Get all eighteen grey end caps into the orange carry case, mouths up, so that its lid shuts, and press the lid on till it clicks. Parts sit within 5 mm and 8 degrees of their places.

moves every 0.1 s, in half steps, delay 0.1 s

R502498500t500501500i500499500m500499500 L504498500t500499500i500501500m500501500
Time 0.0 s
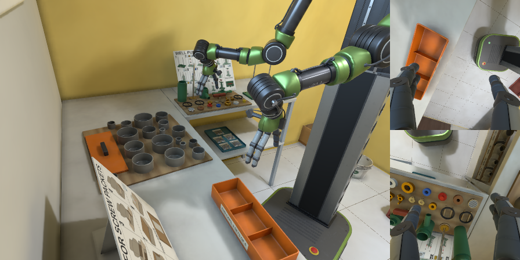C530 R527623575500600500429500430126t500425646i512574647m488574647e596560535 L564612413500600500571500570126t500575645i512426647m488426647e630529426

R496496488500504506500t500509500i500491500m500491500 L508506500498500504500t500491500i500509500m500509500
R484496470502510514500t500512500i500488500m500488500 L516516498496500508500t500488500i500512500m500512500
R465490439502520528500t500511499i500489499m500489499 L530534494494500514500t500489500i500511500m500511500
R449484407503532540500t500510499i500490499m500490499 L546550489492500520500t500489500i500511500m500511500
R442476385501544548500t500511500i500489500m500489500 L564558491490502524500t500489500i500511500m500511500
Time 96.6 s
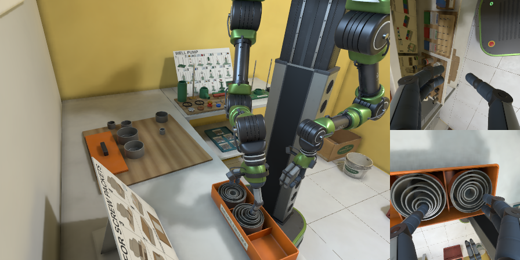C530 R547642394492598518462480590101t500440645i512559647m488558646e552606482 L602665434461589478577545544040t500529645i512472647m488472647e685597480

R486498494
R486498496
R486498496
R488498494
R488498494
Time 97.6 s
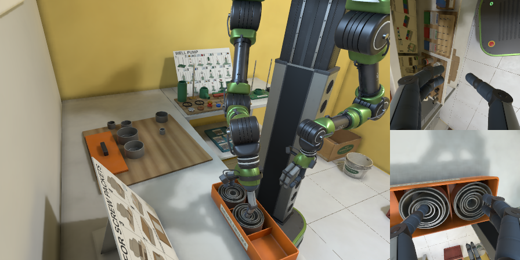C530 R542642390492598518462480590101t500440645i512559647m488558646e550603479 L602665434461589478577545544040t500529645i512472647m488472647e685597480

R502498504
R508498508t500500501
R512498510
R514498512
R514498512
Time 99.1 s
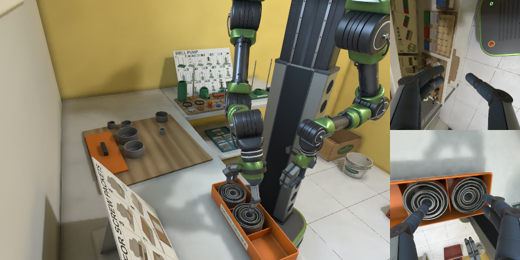C530 R544636391492598517462481591101t500440646i512559647m488558646e551603479 L602665434461589478577545544040t500529645i512472647m488472647e685597480

R523508438474500488500
R523508438474500490500
R519506450480500492500
R512502472486500496500
hold
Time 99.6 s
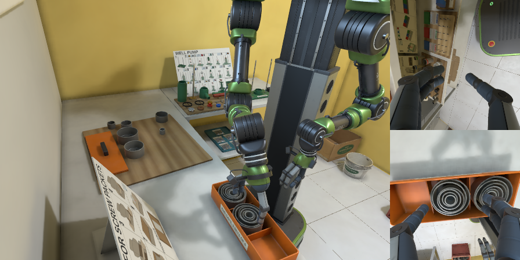C530 R549637379499600502461498592101t500440646i512559647m488558646e551602477 L602665434461589478577545544040t500529645i512472647m488472647e685597480

hold
hold
hold
R500500502
hold
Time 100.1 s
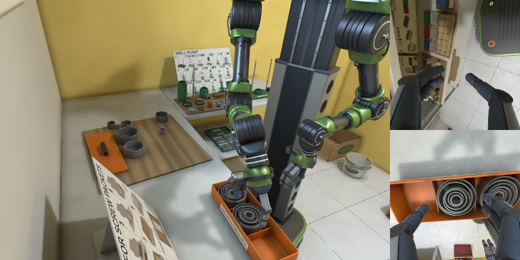C530 R549637378499600500461500592101t500440646i512559647m488558646e551602478 L602665434461589478577545544040t500529645i512472647m488472647e685597480

hold
hold
R492498516500502498500t500503499i500496500m500495500
R482498530500506498500t500511499i500488500m500487500
R467498559500510498500t500511500i500488500
R453498581500514500500t500512500i500488500m500488500
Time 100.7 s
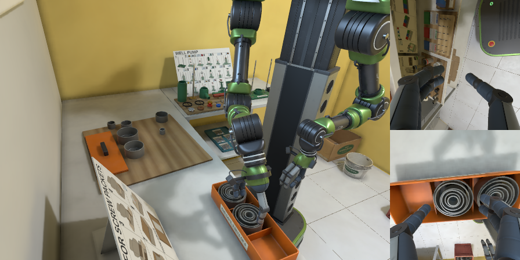C530 R547637381500600500464500593083t500449645i512549646m488548646e550604481 L602665434461589478577545544040t500529645i512472647m488472647e685597480

R442498603500516500500t500512500i500488500m500488500
R434498613500518500500t500512500i500488500m500488500
R430498619500520500500t500512500i500488500m500488500
R430500621502520500500t500512500i500488500m500488500
R430500621502520500500t500512500i500488500m500489500
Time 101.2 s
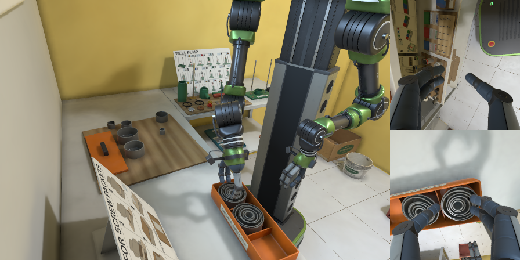C530 R532637406500600499478501597044t500468646i512530647m488529647e548613499 L602665434461589478577545544040t500529645i512472647m488472647e685597480

R430500621502520500500t500504499i500497499m500497499
R430500621502520502500t500512497i500491498m500491498
R428500621502520502500t500503500i500498500m500498500
R428500619502520502500t500511498i500491499m500492499
R428500619502520500500t500498501i500500501m500501501
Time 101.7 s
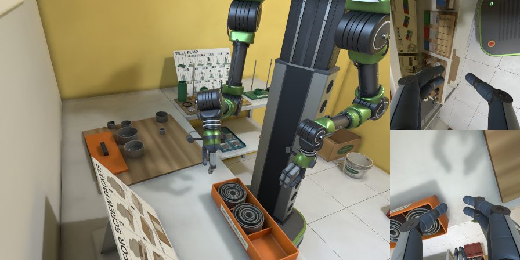C530 R516637431500600499492501600024t500480644i512521646m488521645e550618517 L602665434461589478577545544040t500529645i512472647m488472647e685597480

R430500619502520500500t500497501
R430500621502520500500
R430500621502520500500
R430500621502520502500
R430500619502520502500
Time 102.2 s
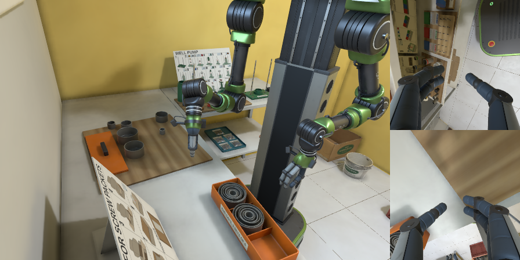C530 R503637454501600500505500600030t500476645i512523646m488523646e555619529 L602665434461589478577545544040t500529645i512472647m488472647e685597480

R430500619500520502500
R430500619500520500500
R428500619502520500500
R428498619502520500500
R428498619502520502500
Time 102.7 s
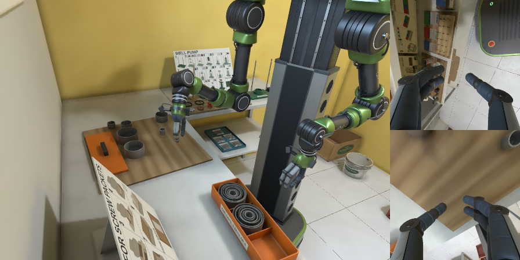C530 R488637479501600499520501598031t500475645i512523646m488523646e560619532 L602665434461589478577545544040t500529645i512472647m488472647e685597480

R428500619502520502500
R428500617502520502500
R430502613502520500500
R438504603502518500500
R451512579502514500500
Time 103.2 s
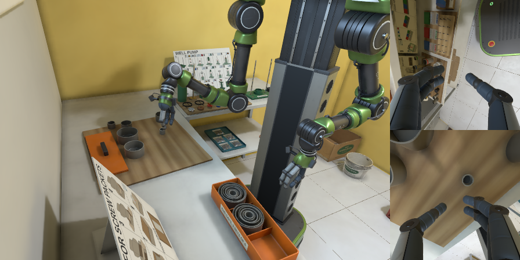C530 R473637502501600499534501594031t500475645i512523646m488523646e556619530 L602665434461589478577545544040t500529645i512472647m488472647e685597480

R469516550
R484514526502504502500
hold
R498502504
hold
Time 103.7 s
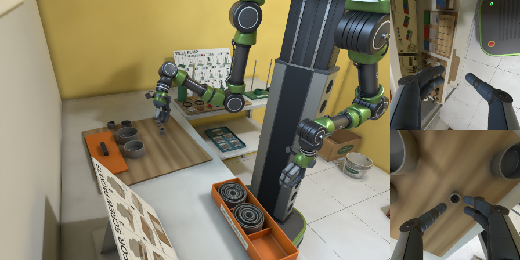C530 R469640509500600500537500593031t500475645i512523646m488523646e554619530 L602665434461589477577545544040t500529645i512472647m488472647e685597480

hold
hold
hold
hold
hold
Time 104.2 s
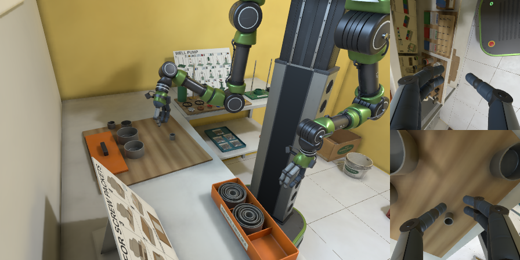C530 R469640509500600500537500593031t500475645i512523646m488523646e554619530 L602665434461589477577545544040t500529645i512472647m488472647e685597480

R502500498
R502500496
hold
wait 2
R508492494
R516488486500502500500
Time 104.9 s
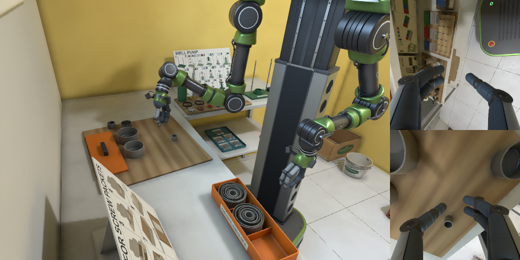C530 R469640509500600500537500593031t500475645i512523646m488523646e555619530 L602665434461589477577545544040t500529645i512472647m488472647e685597480

R536486469500506500500
R553492453500508500500
R567496441500510500500
R569500437500510500500
R555508449500510500500
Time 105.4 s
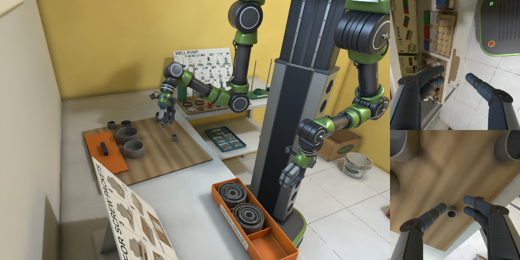C530 R478638501500600500542500591031t500475645i512523646m488523646e564618532 L602665434461589477577545544040t500529645i512472647m488472647e685597480

R537512465
R518512484
hold
hold
hold
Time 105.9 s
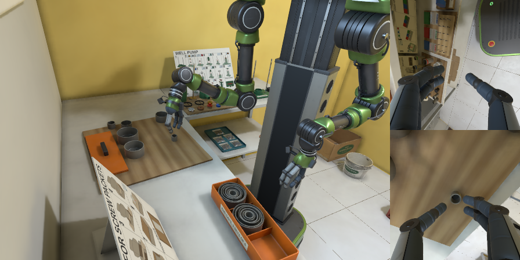C530 R484640495500600500545500589031t500475645i512523646m488523646e568618534 L602665434461589477577545544040t500529645i512472647m488472647e685597480

hold
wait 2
R502510500
R502522500
R502536500
R502542500
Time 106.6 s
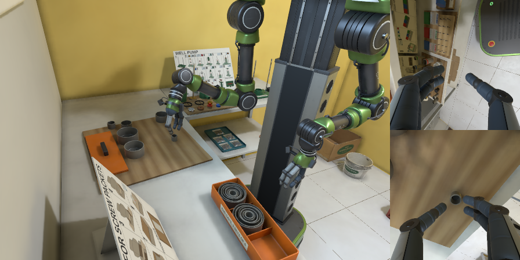C530 R485643495500600500545500589031t500475645i512523646m488523646e569618534 L602665434461589477577545544040t500529645i512472647m488472647e685597480

R502540500
R502534500
R500522500
R500514500t500504500i500496500m500496500
R500508500t500511500i500489500m500489500
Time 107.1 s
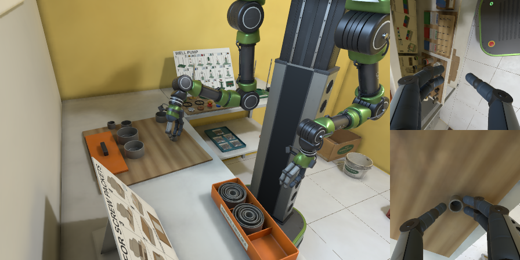C530 R485650495500600500545500589027t500478645i512521646m488522646e572617535 L602665434461589477577545544040t500529645i512472647m488472647e685597480

Rt500511500i500488500m500489500
Rt500502500i500498500m500498500
R500502502t500504497i500497498m500497498
Rt500509496i500494497m500494497
R500500500t500510496i500493497m500493497
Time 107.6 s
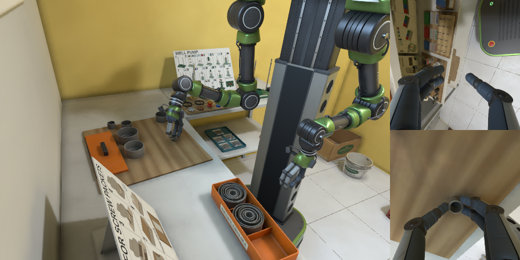C530 R485650495500600500545500589019t500482645i512517646m488518646e572617535 L602665434461589477577545544040t500529645i512472647m488472647e685597480

R500486500t500510496i500492497m500492497
R500466500
R496434502t500510497
R486414504
R450422515
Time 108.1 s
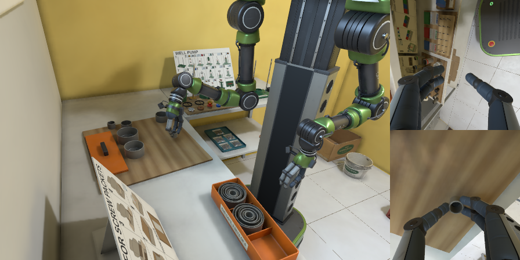C530 R484641495500600500545500589018t500482645i512517646m488517646e568618534 L602665434461589477577545544040t500529645i512472647m488472647e685597480

R412450527
R381476538
R369492542
R365496544
R365498544500498500500
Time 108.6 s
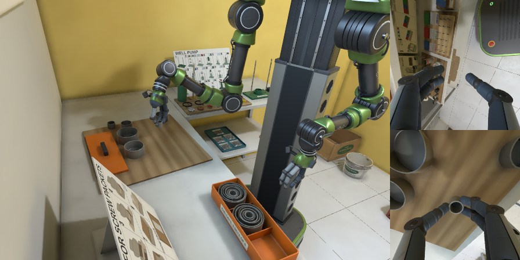C530 R461635502500600500545500589018t500482645i512517646m488517646e545618529 L602665434461589478577545544040t500529645i512472647m488472647e685597480

R367498542
R367498542
R367498542
R367498542
R367498542
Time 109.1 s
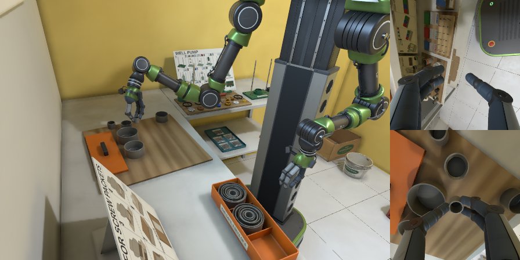C530 R433635510501600500544500590018t500482645i512517646m488517646e520612529 L602665434461589478577545544040t500529645i512472647m488472647e685597480

R369498542
R375502540
R389508536
R420518525
R454526515
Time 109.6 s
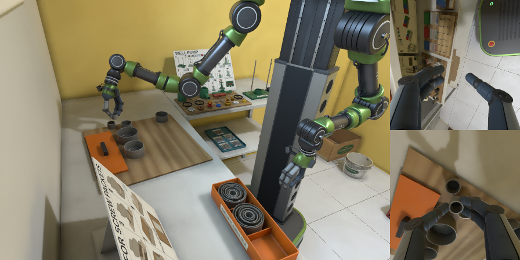C530 R407637518501600500544500590018t500482645i512517646m488517646e499599532 L602665434461589477577545544040t500529645i512472647m488472647e685597480

R484522506
R498512502
hold
hold
hold
